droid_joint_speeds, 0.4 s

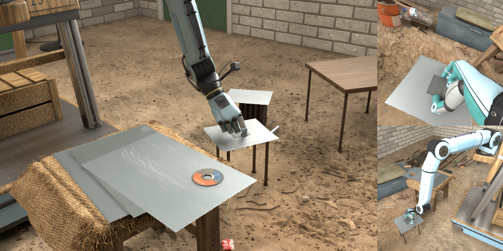R joints -61 85 6 80 78 -41 7, 657 482 194, 13 32 -94, 91 -41 -1, 31, tips 15 15 110, 15 78 111, 6 45 62, -10 43 56, -22 42 51. Torso joints 279. Camera 1430 -403 796, -68 59 -44, 67 74 -5

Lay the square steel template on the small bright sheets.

[0.00, -0.06, 0.01, 0.06, 0.01, -0.01, 0.00, 0.65, -0.001, -0.014, 0.008, 0.000, 0.013, 0.010, 0.000, 0.000, 0.000, 0.000, 0.000, 0.000, 0.000, 0.000, 0.000, 0.000]
